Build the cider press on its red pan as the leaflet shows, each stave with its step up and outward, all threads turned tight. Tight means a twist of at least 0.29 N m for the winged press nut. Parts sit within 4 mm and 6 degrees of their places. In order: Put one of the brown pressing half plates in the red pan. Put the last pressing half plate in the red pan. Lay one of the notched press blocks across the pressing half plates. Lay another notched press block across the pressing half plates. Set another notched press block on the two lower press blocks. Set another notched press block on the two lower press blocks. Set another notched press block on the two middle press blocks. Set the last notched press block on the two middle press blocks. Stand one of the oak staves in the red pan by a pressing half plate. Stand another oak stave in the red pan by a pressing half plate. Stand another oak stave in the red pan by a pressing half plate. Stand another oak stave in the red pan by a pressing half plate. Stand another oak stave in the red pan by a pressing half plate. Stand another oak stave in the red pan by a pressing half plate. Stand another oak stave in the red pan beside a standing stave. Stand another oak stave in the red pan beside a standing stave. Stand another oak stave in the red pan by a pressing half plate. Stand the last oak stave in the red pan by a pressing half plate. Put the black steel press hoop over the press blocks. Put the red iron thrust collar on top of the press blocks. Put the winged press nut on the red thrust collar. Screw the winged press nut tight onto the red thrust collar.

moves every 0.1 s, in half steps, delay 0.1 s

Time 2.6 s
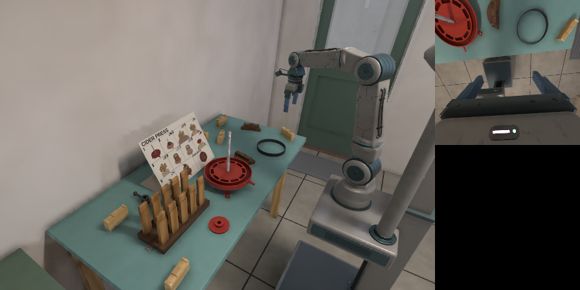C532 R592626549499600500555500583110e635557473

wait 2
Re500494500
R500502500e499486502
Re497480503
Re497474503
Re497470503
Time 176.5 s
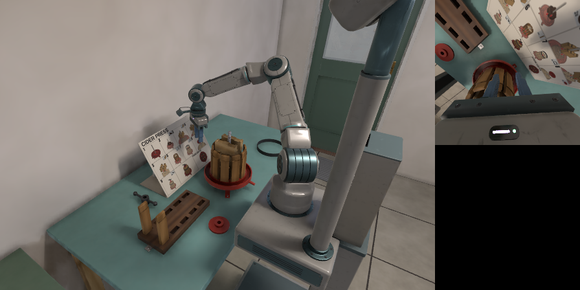C532 R478657520500600500464500593036e558567501

R447502410500576500500e441468460
R449504408500576500500e442472458
R452506407500574500500e441474456
R452506407500574500500e442476452
R454506406500576500500e440478450
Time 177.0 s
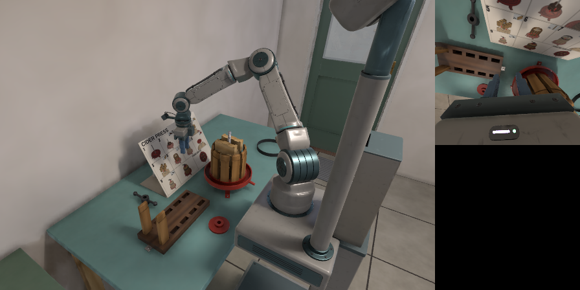C532 R463657496500600500532500595036e541558489

R455506404500576500500e441482448
R455506404500574500500
R455508404500574500500
R454508406500576500500
R452510405499576502500e445500443
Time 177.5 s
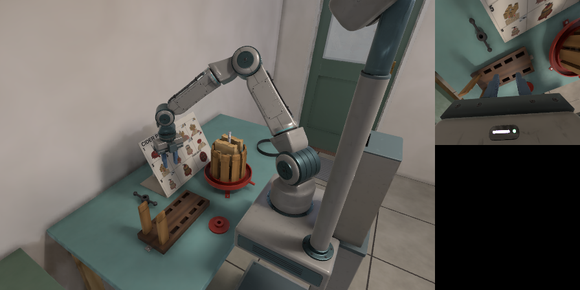C532 R451659470500600500586499552036e524554475

R454510406499574502500e447504443
R454510406500574500500e447506441
R452508407500576500500e446508439
R454510414500572500500e452510441
R458512426501564503500e457512444
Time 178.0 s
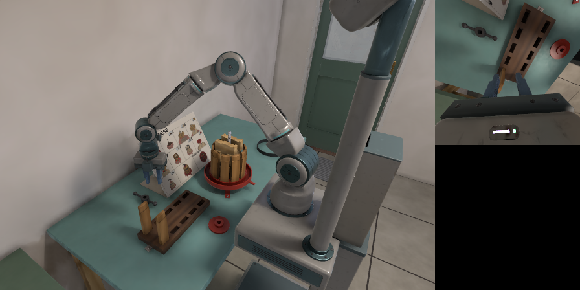C532 R439662447500600500600500491036e509555458

R468512444501550503500
R478512464500534500500
R489518482500518500500
R496528492
R500526500
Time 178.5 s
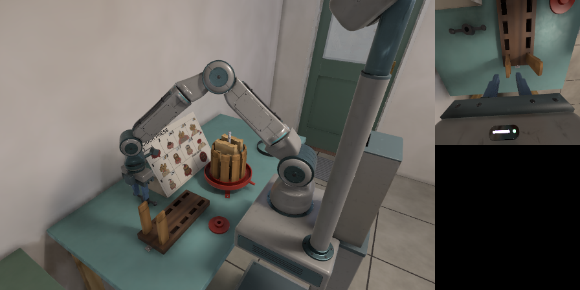C532 R430666431500600500584500446036e501558448

R500514500
hold
hold
hold
R500510500
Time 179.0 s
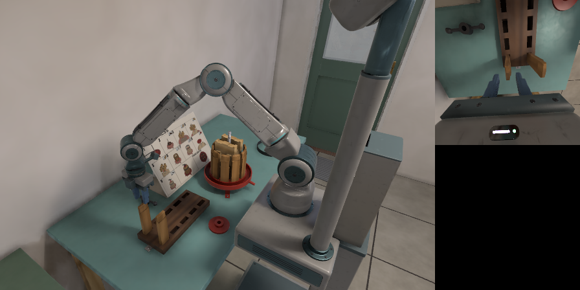C532 R430669431500600500584500446036e499560448

R501524498500502500500
R501538498
R500544500
R500538500
R500526500
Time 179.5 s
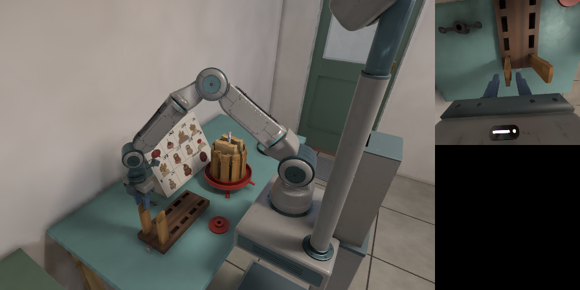C532 R430678431500600500584500445036e496563448

R500514500
R502506501500500500464
hold
hold
hold
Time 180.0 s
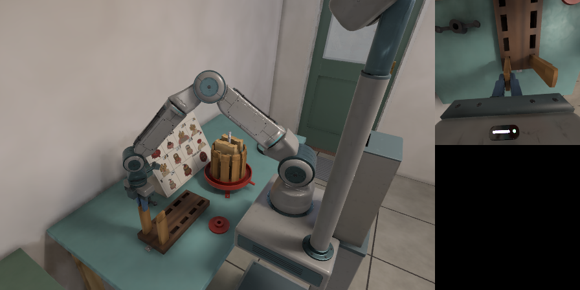C532 R430680431500600500584500445011e495565447

R500496500
R500480500
R500464500e517484507
R501456503
R502458507
R511466525
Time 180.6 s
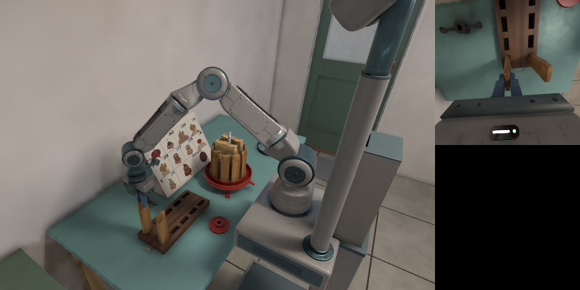C532 R430674431500600500584500445011e497562448

R522474549
R533480574498498499500
R540480591498496499500
R544482600500494500500e549480551
R545482602e549484549
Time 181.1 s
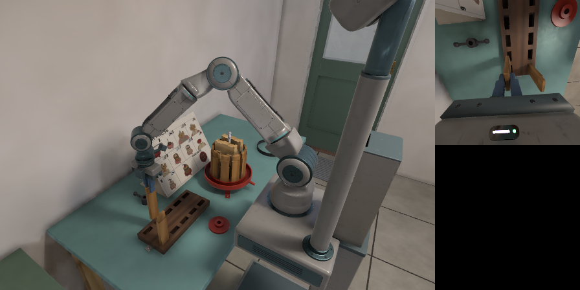C532 R437667446500600500585500447011e506556455

R545486602500496500500e547486544
R546486601500494500500e545488542
R546488601500494500500e544492541
R548488601501494498500e542496539
R548488599501494498500e543498537
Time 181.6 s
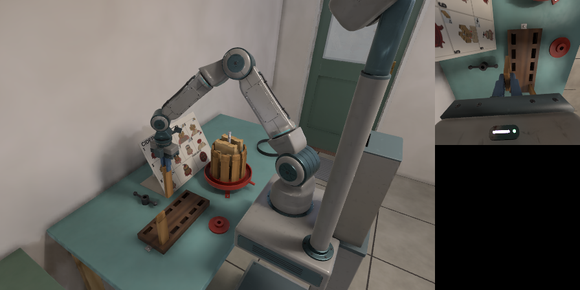C532 R449663473499600500587501451011e519552467

R548490599500494500500e543500537
R548492599500494500500e541502536
R550492600500492500500e540504538
R551492598500490500500e541506536
R553492597500490500500e539508536
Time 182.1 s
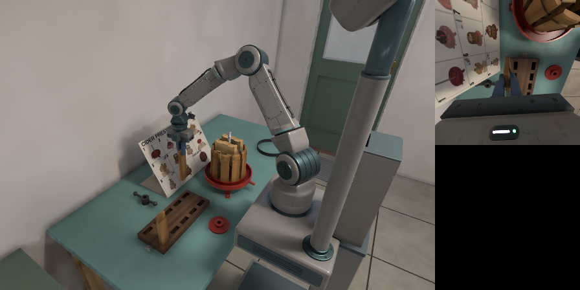C532 R462661500500600500590500457011e531552477

R555494597500488500500e539512536
R556494595500488500500e539514536
R558494594500486500500e542516534
R561494593502484501500e542516534
R566496590503482499500e542518532
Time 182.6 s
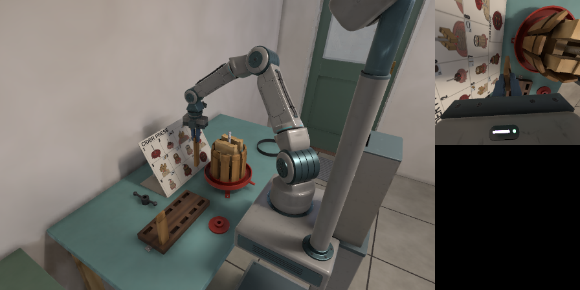C532 R477659526500600500594500467011e542556487

R569496587500478500500
R575498581500474500500
R581496574500470500500
R590496560500462500500
R597498544500454500500e570504512
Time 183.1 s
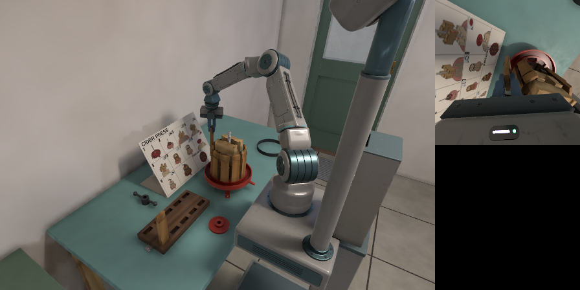C532 R497658549500600500599500489011e554560495

R603498514500446500500e578490498
R602498482500442500500e582476480
R590498449500440500500e575464463
R576502426500444500500e563458453
R556502421500454500500e547460452
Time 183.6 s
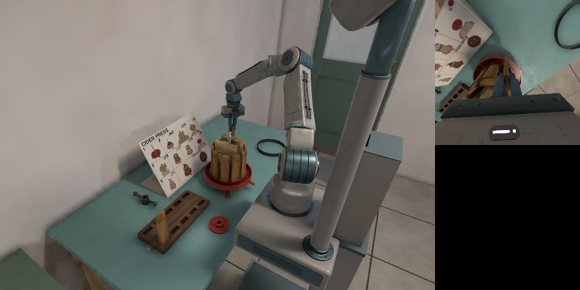C532 R523658549499600500592500538011e575556492

R539504429498464499500e532470458
R520510452498478499500e518484476
R508516473498490499500e508496494
R501520490e500504506
R499524496e497508510
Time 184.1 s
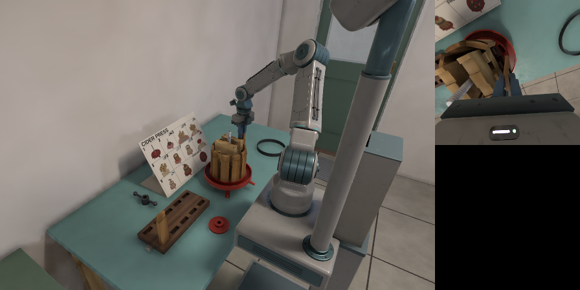C532 R532660534500600500578500563011e582550484

R498516499e498506508
Re499502504
R500500500
hold
hold
hold
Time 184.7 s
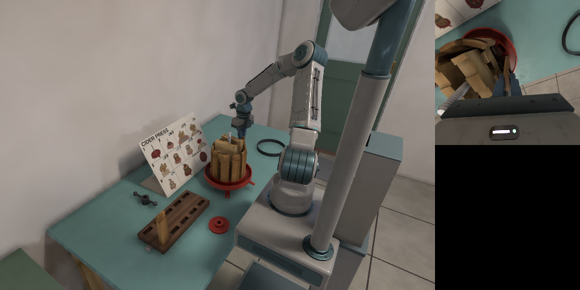C532 R532664533500600500578500563011e582551485

hold
R497504497502500501500
R495508494
R495506494
R496504499
R500508500502498501500
R500512500
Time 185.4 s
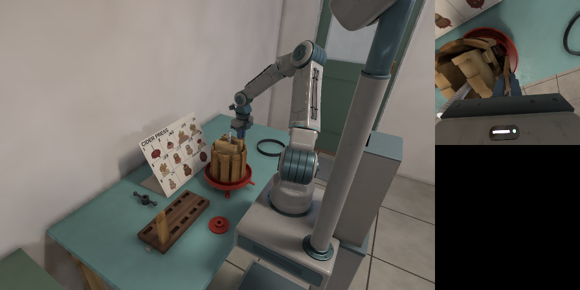C532 R531665532500600500578500563011e581551486

R500516500500500500500
R500520500
R500522500
R500520500
R500512500
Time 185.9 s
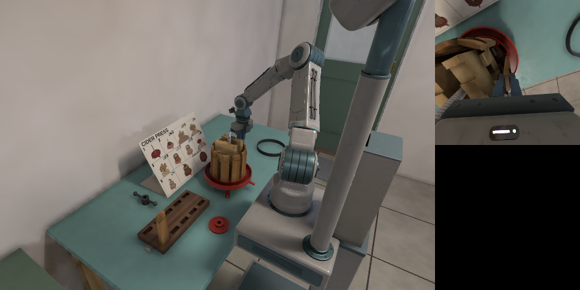C532 R532670533499600501577500563011e580553488

R500504500
hold
hold
R500504500500500500510
R500504500500500500509
hold
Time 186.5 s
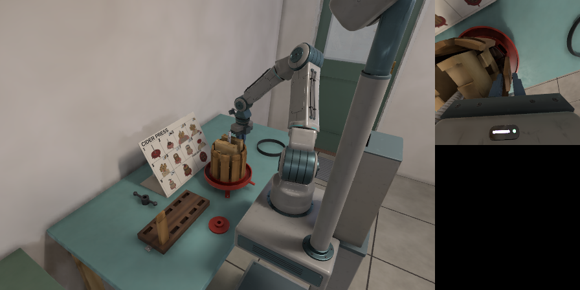C532 R532671533499600501578500563020e580553489

hold
R500488500
R500470500
R500456500e511484478
R503452499e514482477
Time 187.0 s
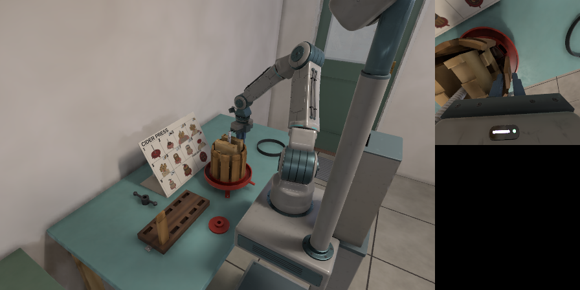C532 R531668533499600501577500563020e580552487

R510448501e514478471
R521444500500502500500e514474462
R519442481500508500500e509466451
R504448449500514500500
R483460421498518499516
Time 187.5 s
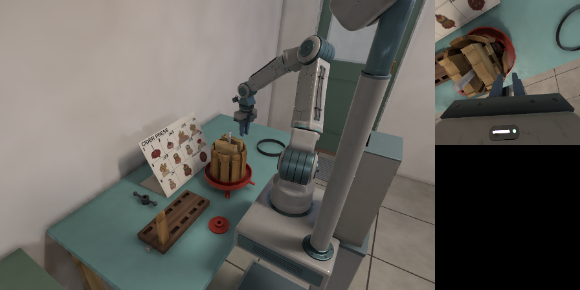C532 R535653530499600501580500560020e583545477

R465476405498520499500
R454488401500520500500
R445496401500522500500e459472443
R440500403498524499500
R440504405498524499500
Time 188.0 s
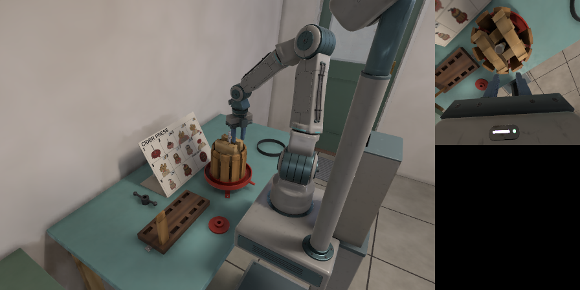C532 R523649504500600502590499544036e574534459

R437508407499522502500
R435510408499524502500
R432510409498524499500e466498489
R432512411498524499500e466502502
R431514413499526502500e462504507
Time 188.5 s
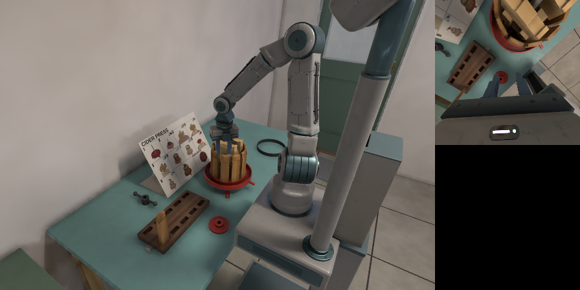C532 R506651479501600501597499523036e563531450

R429514412499528502500
R429516414497528501500
R426516416498528499500
R426516416500528500500
R426516416499528502500e431520507
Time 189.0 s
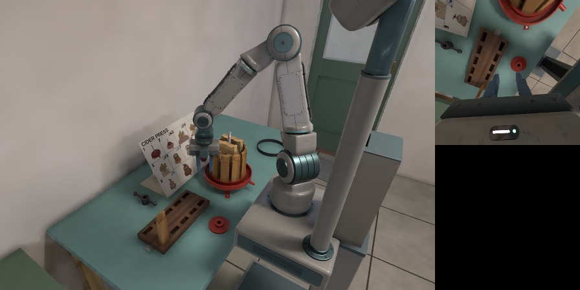C532 R487655456501600501600499497036e550533453

R424518417499530502500e427524506
R422518421500532500500e421528498
R420518420500532500500e420530489
R420520420499532502500e420532481
R423520425499532502500e422534475
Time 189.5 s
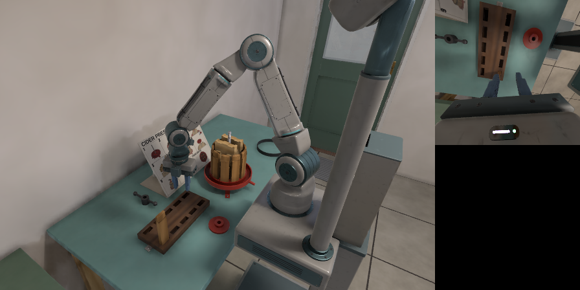C532 R466660434501600500595499469036e529540453

R425520432499534502500e427534473
R436520444499528502500e439532474
R455518463501520503500e456524480
R477520480501510503500e472518489
R492528493499504502500e478516495
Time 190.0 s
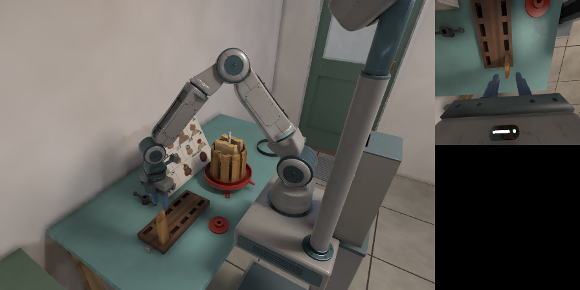C532 R449665419500600501585500447036e511549446

R498526499
R500514500
R502504501
hold
hold
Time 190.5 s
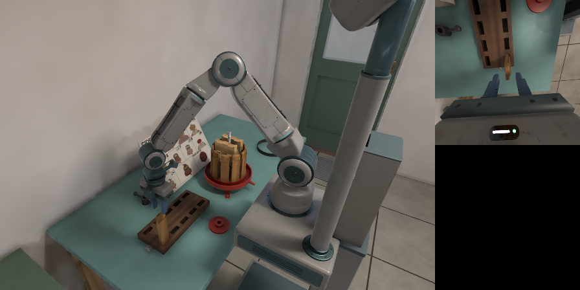C532 R449669419499600500584500446036e508551446

hold
R500510500
R502524501500502500500
R502538501
R500544500
R500538500
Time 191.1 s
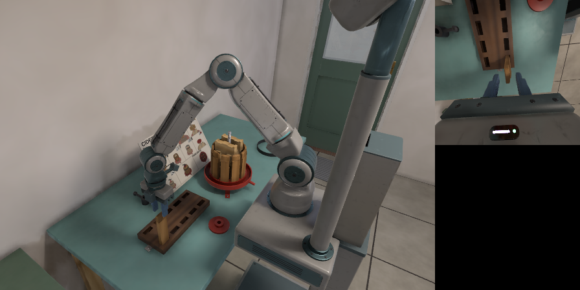C532 R449674419500600500584500445036e505553445

R500526500
R502514501
R500506500500500500464
R500500500
hold
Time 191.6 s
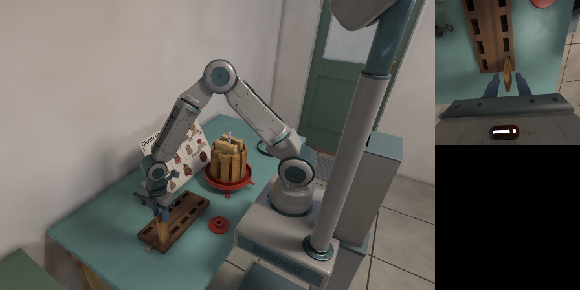C532 R449681419500600500584500445035e501556445

hold
R500496500
R500480500
R500464500
R499456502e524482510
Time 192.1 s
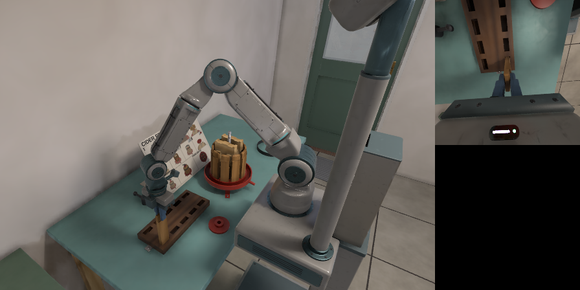C532 R449679419500600500584500445011e502555445

R499458508
R497466530500498500500
R495474555500496500500
R499478582500492500500
R501478601500486500500
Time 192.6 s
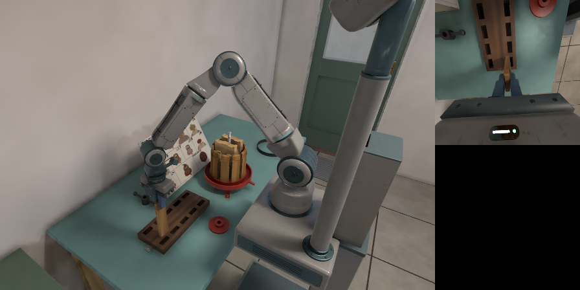C532 R449669425499600500584501446011e509551449

R507478609500484500500e535498561
R511480611501482498500
R515484612500478500500
R518486609500476500500
R522486610500474500500
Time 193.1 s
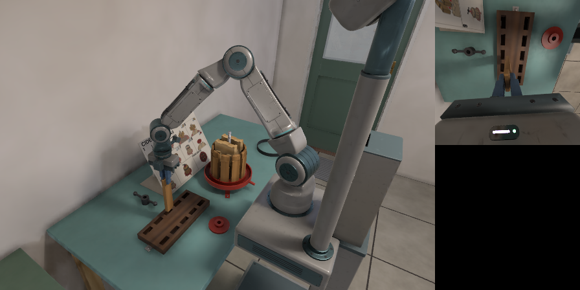C532 R451664454500600500592500461011e519550463

R526488611500474500500e542510553
R529488608500472500500e544512554
R531490608500470500500e543512549
R533490607500468500500e542512547
R536492606500468500500e542516545
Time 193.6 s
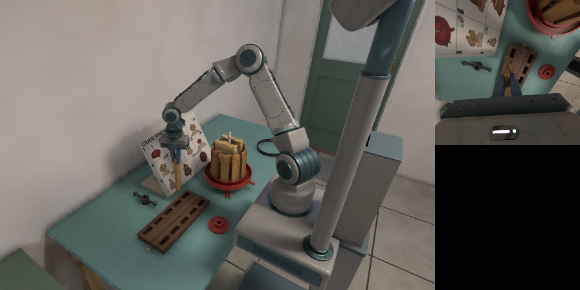C532 R458661483499600500599500485011e530552477

R541492603500466500500e545518544
R543492604501464498500e545520544
R545492602500462500500e545520544
R548494601500462500500e546522540
R553494599502460501500e547524538
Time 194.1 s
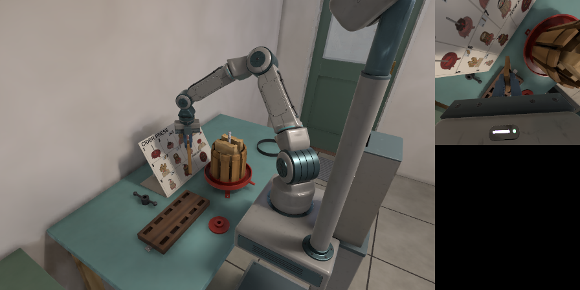C532 R469658511500600499598500518011e542557489

R555496597502458501500e547526536
R560496595500456500500e548528534
R566498590500454500500e550528533
R571496586500450500500e554526530
R578498579500448500500e557526526
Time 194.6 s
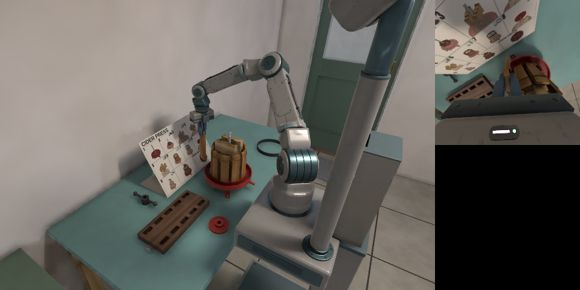C532 R485657537500600500583500555011e556564499

R587500570500444500500e564522518
R594500553502442501500e570514510
R599500519502442501500e581498496
R597504485501448498500e583484482
R578506453501462498500
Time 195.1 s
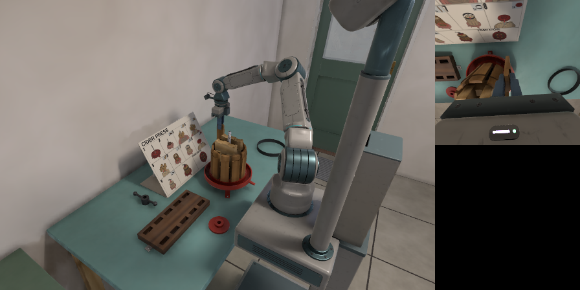C532 R506657553499600500550500587011e574568502

R554508437498476499500
R527510448
R512516470500496500500
R502522488
R502524494
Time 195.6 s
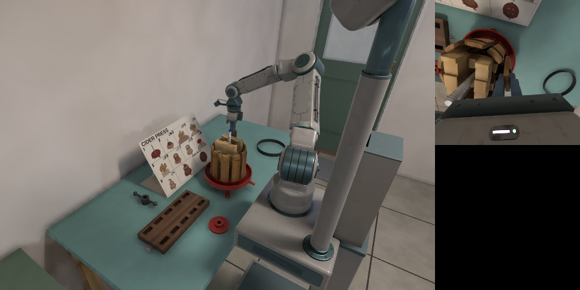C532 R521660541500600500526500597011e586562496

R501516498
R498506499
hold
hold
hold
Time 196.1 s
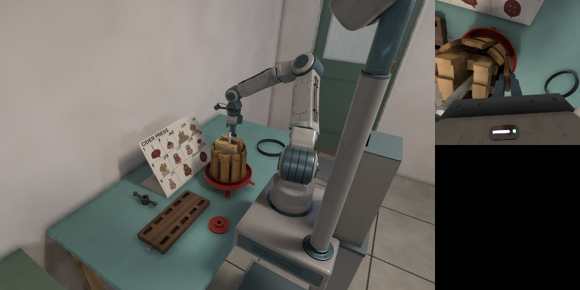C532 R521664540500600500526500597011e585563497

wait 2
R499504496
R498508493
R498506493
R499504497
R500506500499500502500
R500512500
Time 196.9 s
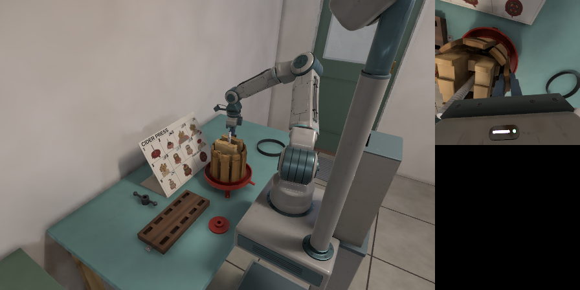C532 R521665539500600500526500597011e585563497

R501516498e503514509
R501520498
R500522500
R500522500
hold
